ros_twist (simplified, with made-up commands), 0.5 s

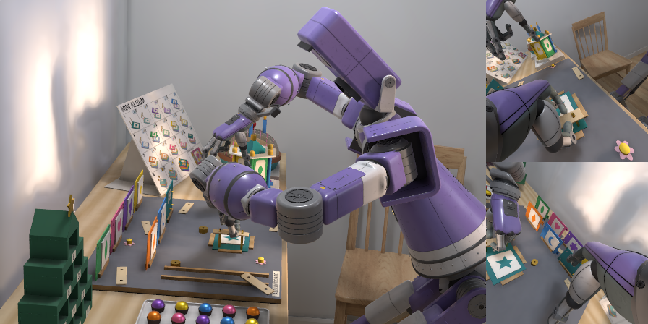R 480 -104 172, 0 0 -100, 91 42 0, 96, tips 15 -12 123, 23 106 124, 6 106 125, -10 40 66. L 435 110 53, -25 1 -97, 4 100 0, 9, tips 17 -30 107, 18 -62 108, 6 -45 63, -10 -43 57. Base. Camera 365 1854 763, 4 -96 -28, -100 -5 6

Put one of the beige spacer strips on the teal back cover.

right_twist: {linear: {x: 0.000, y: 0.000, z: 0.000}, angular: {x: 0.00, y: 0.00, z: 0.00}}
right_gripper: {position: 0.096}
right_thumb: {thumb_x: 0.000, thumb_y: 0.000, thumb_z: 0.000}
right_index: {index_x: 0.000, index_y: 0.000, index_z: 0.000}
right_middle: {middle_x: 0.000, middle_y: 0.000, middle_z: 0.000}
right_ring: {ring_x: 0.000, ring_y: 0.000, ring_z: 0.000}
left_twist: {linear: {x: -0.001, y: 0.001, z: -0.017}, angular: {x: -0.01, y: 0.03, z: 0.00}}
left_gripper: {position: 0.000}
left_thumb: {thumb_x: 0.000, thumb_y: 0.000, thumb_z: 0.000}
left_index: {index_x: 0.000, index_y: 0.000, index_z: 0.000}
left_middle: {middle_x: 0.000, middle_y: 0.000, middle_z: 0.000}
left_ring: {ring_x: 0.000, ring_y: 0.000, ring_z: 0.000}
cmd_vel: {linear: {x: 0.000, y: 0.000}, angular: {z: 0.000}}
